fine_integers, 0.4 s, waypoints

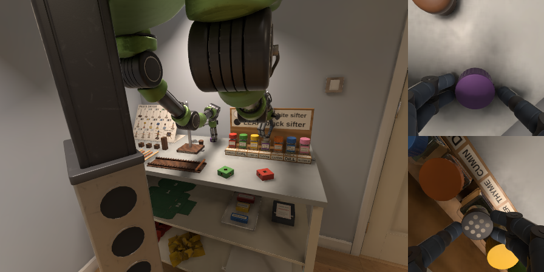R 736 153 129, 1 1 -100, -100 5 0, 33, tips 0 -25 145, 12 26 147, -12 24 147. L 682 568 25, 0 0 -100, 49 87 0, 52, tips 0 35 146, 12 -34 147, -12 -34 147. Base. Camera -159 -452 478, 57 76 -31, 79 -61 -6
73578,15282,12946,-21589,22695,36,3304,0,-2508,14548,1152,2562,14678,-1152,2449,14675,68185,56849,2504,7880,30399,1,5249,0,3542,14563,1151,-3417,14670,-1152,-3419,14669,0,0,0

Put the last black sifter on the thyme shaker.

73576,15220,12111,-21527,22827,62,1865,0,-1910,14394,1151,2087,14620,-1151,2077,14602,68148,56808,2179,7846,30430,-84,3704,0,2704,14566,1151,-2590,14674,-1151,-2591,14673,9,23,-4
